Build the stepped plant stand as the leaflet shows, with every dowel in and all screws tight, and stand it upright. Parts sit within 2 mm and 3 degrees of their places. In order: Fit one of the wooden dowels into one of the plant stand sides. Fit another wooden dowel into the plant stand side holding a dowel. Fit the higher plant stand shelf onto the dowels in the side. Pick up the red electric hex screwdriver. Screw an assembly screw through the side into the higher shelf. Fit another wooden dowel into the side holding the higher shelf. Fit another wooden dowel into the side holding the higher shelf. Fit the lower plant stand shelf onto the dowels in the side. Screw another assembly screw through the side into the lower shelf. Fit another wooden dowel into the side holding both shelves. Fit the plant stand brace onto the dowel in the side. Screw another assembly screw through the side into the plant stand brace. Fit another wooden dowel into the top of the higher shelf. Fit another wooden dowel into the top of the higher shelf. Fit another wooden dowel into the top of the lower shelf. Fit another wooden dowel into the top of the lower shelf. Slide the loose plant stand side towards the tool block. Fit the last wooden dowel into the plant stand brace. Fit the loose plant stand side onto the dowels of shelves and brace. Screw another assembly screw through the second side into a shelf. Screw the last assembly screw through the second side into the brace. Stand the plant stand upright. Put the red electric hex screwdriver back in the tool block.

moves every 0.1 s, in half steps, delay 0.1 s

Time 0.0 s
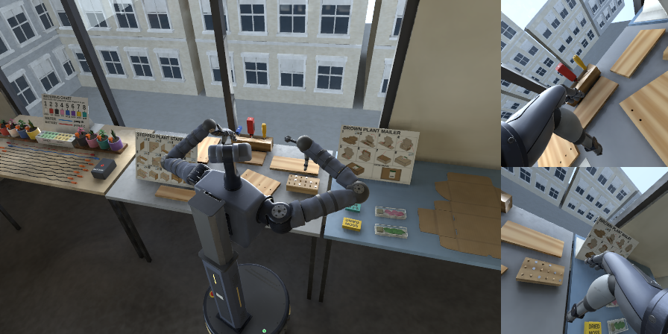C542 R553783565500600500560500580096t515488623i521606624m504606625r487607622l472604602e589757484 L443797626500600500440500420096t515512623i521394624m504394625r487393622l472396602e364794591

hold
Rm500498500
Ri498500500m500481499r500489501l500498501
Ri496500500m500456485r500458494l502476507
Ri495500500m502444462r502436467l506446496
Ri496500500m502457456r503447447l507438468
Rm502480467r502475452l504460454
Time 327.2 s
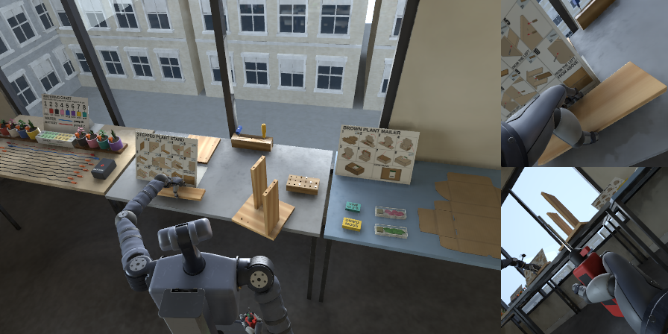C542 R460899425431493572571473565000t524533625i521547613m506533595r492532595l474544604e508843363 L368843584500600500473500404074t516493624i521404626m504404625r487404622l472407608e334786486

hold
L500498500
hold
hold
hold
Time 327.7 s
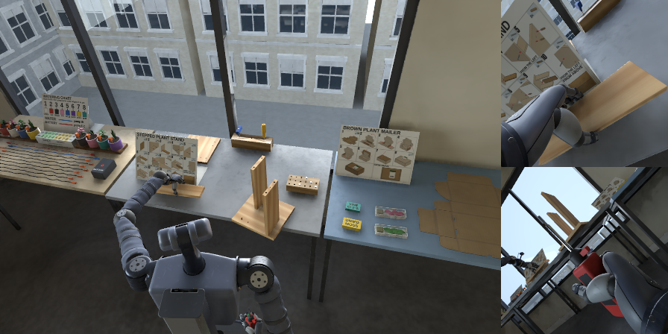C542 R460899425431493572571473565000t524533625i521547613m506533595r492532595l474544604e508843363 L368841584500600500473500404074t516493624i521404626m504404625r487404622l472407608e334786486

L515492490509508505500e485490494
L533486480516516509500e473484486
L544478471522522510500t500460491r501506500
L549478466524524511500
L552474465526524511500
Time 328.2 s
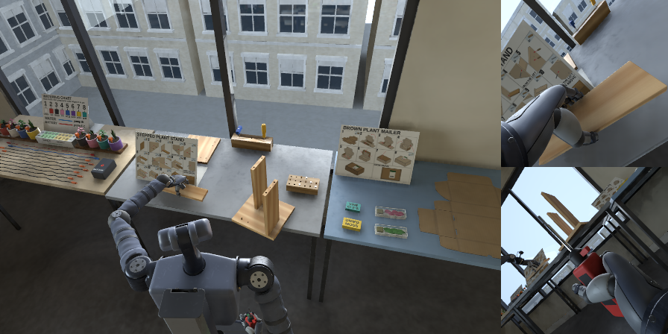C542 R460899425431493572571473565000t524533625i521547613m506533595r492532595l474544604e508843363 L376837579494599516459512410074t516493624i521404626m504404625r488404622l472407608e327783482

L552476465526524511500
L552474465524524509500
L553472465524526509500
L554472463524526509500
L555472461526524510500
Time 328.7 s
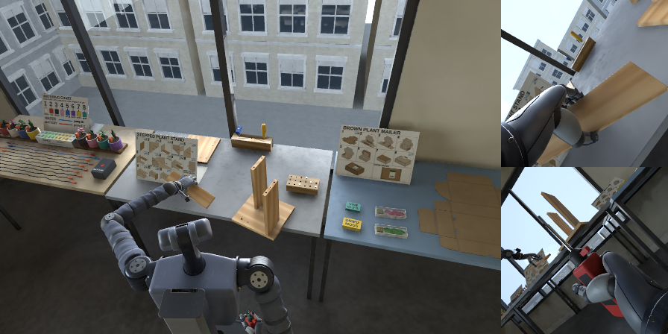C542 R460899425431493572571473565000t524533625i521547613m506533595r492532595l474544604e508843363 L390830571491591541437527427074t516493624i521404626m504404625r488404621l472407608e322783479

L553472461526524510500r501507501
L554472463526524510500
L554472463526524510500e497502497
L555472461526524510500
L555470461526524510500
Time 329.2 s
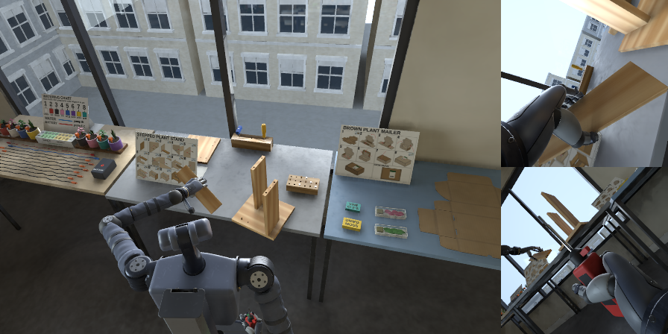C542 R460899425431493572571473565000t524533625i521547613m506533595r492532595l474544604e508843363 L405822562495577564421536451074t516493624i521404626m504404625r488404622l472407608e320785477

L555472461526524510500
L555472461526524510500
L555474461526524510500
L554476463526524510500
L554476463527524508500
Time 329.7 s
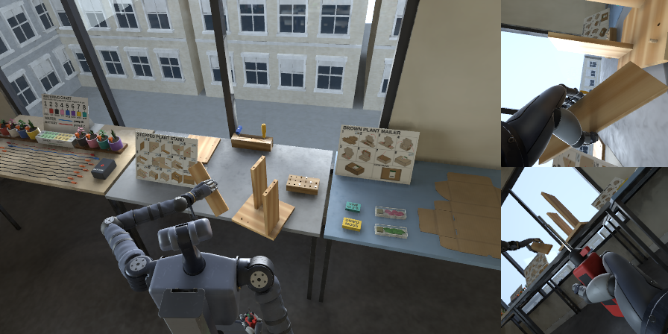C542 R460899425431493572571473565000t524533625i521547613m506533595r492532595l474544604e507843363 L420814552505559581409536479074t516493624i521404626m504404625r488404622l472407608e322788478

L552478463527524508500
L552480463528524510500
L552482465528524510500
L552484465527524508500e516512509
L551486467527522508500e518508511
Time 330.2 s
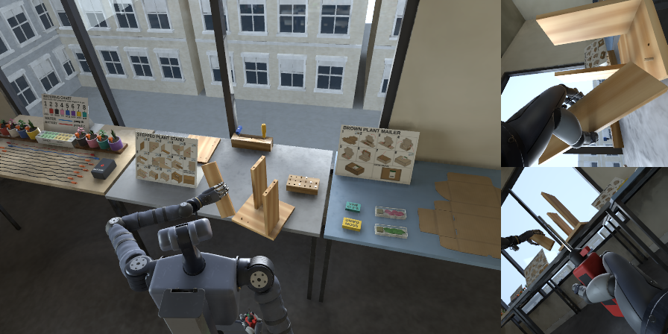C542 R460899425431493572571473565000t524533625i521547613m506533595r492532595l474544604e507843363 L435808543520538590405530508074t516493624i521404626m504404625r488404622l472407608e325791480

L551490467529522508500
L550494468529522508500
L550496470529522508500
L547498474529522508500
L545502473529522508500
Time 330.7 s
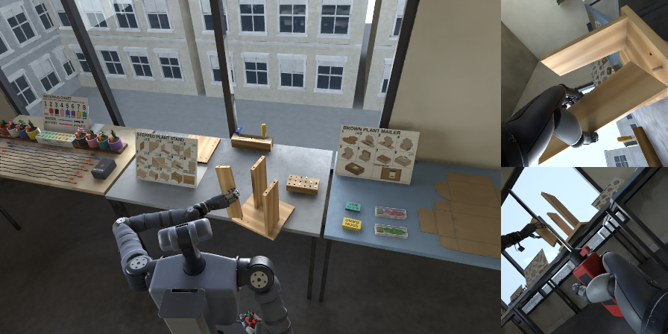C542 R460899425431493572571473565000t524533625i521547613m506533595r492532595l474544604e508843363 L449806535537515592408517534074t516493624i521404626m504404625r488404622l472407608e331796483

L544506475529522508500
L544510475527522508500
L536510481525518507500
L527510485519514505500
L515506492512508503500
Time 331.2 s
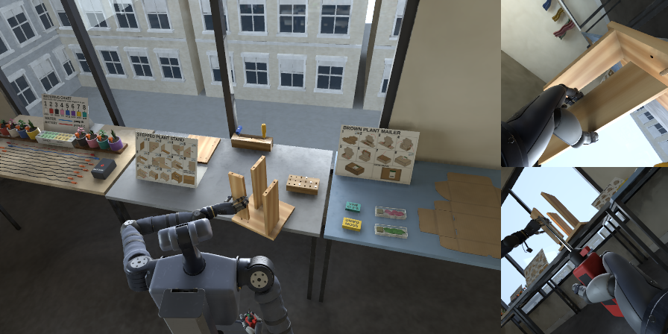C542 R460899425431493572571473565000t524533625i521547613m506533595r492532595l474544604e508843363 L461808529552497585415500552074t516493624i521404626m504404625r488404622l472407608e337803484

L505502497
hold
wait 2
L501504498
L499508496498500499500
L499508496
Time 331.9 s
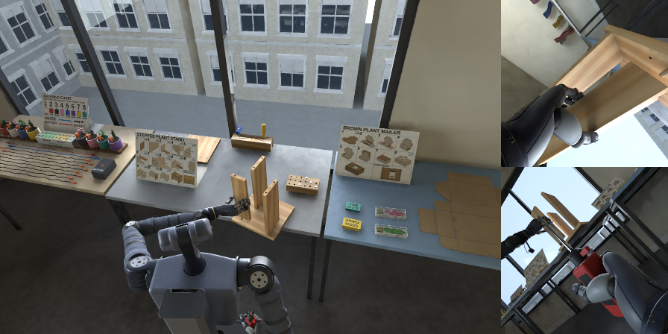C542 R460899425431493572571473565000t524533625i521547613m506533595r492532595l474544604e508843363 L461809529553496585415499553074t516493624i521404626m504404625r488404622l472407608e338805484

L501506498
L500506500
L500506500
L500506500t499460492m500515500r500506500
L500506500
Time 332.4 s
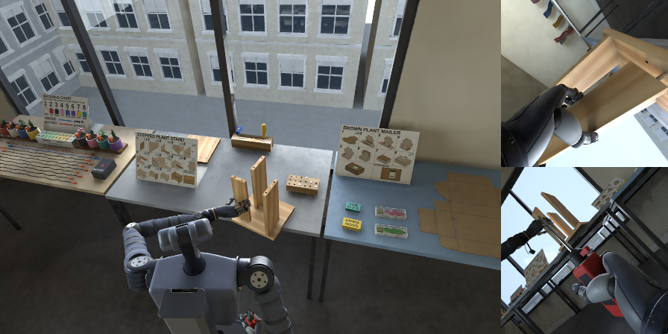C542 R460899425431493572571473565000t524533625i521547613m506533595r492532595l474544604e508843363 L461811529553497585415499553074t516493624i521404626m504404625r488404622l472407608e338807483

hold
hold
L498500499
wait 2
L500500500
hold
L500504500
L498506499
